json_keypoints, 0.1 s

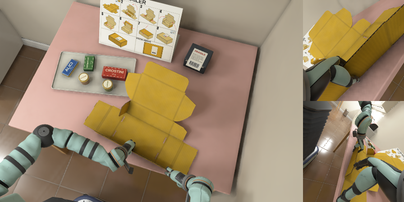R 455 -330 893, -1 -4 -100, 31 95 -4, 81, tips 13 -10 103, 18 90 104, 3 90 105. L 506 -87 795, -2 0 -100, -100 4 2, 0, tips 12 -35 104, 18 -43 104, 3 -44 103. Base. Camera 297 -293 2080, 35 16 -93, 41 -91 0
{"right": {"points": [455.7, -325.4, 1013.2, 439.0, -378.2, 895.5, 470.6, -282.7, 891.2], "thumb": [13.1, -10.2, 103.4], "index": [17.8, 89.7, 104.0], "middle": [3.2, 89.6, 105.1]}, "left": {"points": [508.1, -87.2, 915.3, 495.6, -86.9, 795.6, 515.6, -87.7, 795.1], "thumb": [12.3, -34.6, 103.9], "index": [17.7, -43.1, 103.8], "middle": [3.0, -44.4, 103.2]}, "base": [0.0, 0.0, 0.000]}

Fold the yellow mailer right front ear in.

{"right": {"points": [450.1, -311.5, 987.7, 436.5, -365.9, 870.2, 460.6, -268.3, 865.4], "thumb": [13.1, -9.4, 103.8], "index": [17.8, 89.7, 104.2], "middle": [3.2, 89.6, 105.0]}, "left": {"points": [508.4, -86.7, 900.8, 494.3, -86.3, 781.2, 514.6, -87.1, 780.5], "thumb": [18.1, -67.8, 83.8], "index": [15.7, -23.7, 92.5], "middle": [4.2, -35.2, 99.5]}}
